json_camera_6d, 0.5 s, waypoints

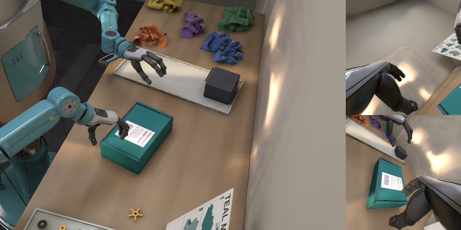R -201 70 1135, -2 73 69, 91 -27 32, 70, tips 15 4 124, 21 90 125, 4 89 125. L -63 -133 1272, 59 79 15, -55 27 79, 70, tips 15 -4 124, 21 -89 125, 4 -89 125. Base. Camera 1883, 7 -69 -72
{"right": {"position": [-0.201, 0.070, 1.135], "rotation": [-0.413, -0.633, 0.654, 0.910, -0.268, 0.315], "gripper": 0.070, "thumb": [0.015, 0.004, 0.124], "index": [0.021, 0.090, 0.125], "middle": [0.004, 0.089, 0.125]}, "left": {"position": [-0.063, -0.133, 1.272], "rotation": [-0.586, 0.552, -0.593, -0.551, 0.266, 0.791], "gripper": 0.070, "thumb": [0.015, -0.004, 0.124], "index": [0.021, -0.089, 0.125], "middle": [0.004, -0.089, 0.125]}, "base": [0.000, 0.000, 0.000]}

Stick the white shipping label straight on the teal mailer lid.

{"right": {"position": [-0.230, 0.107, 1.070], "rotation": [-0.050, -0.725, 0.687, 0.996, 0.012, 0.085], "gripper": 0.070, "thumb": [0.015, 0.004, 0.124], "index": [0.021, 0.090, 0.125], "middle": [0.004, 0.090, 0.125]}, "left": {"position": [-0.063, -0.133, 1.273], "rotation": [-0.578, 0.555, -0.598, -0.552, 0.275, 0.787], "gripper": 0.070, "thumb": [0.015, -0.004, 0.124], "index": [0.021, -0.090, 0.125], "middle": [0.004, -0.089, 0.125]}, "base": [0.000, 0.000, 0.000]}
